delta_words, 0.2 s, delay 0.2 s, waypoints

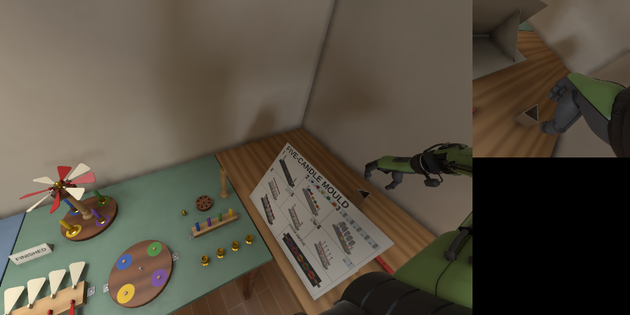R 527 556 457, 8 99 6, -61 0 79, 54, tips 15 12 124, 24 81 125, 6 82 125, -10 40 66. Base. Camera 1507, 0 69 72, 100 0 0

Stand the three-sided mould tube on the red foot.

R left 8 up 1 away 5 tipaway 0t499501500i500500500m500499500r500500499 B500500500
